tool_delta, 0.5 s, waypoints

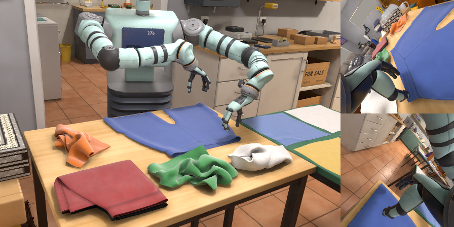R 143 420 1348, 0 100 0, 89 0 46, 61, tips 13 3 104, 18 76 105, 4 78 105. L 246 452 1050, 0 100 0, 79 0 61, 44, tips 13 -11 105, 18 -68 105, 4 -68 105. Base. Camera 1311, 2 37 93, 100 -6 0

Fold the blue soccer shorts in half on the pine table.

R502522546500500499485t500508500i500492500m500492500 L501499518500501505499t500500500i500500500m500500500
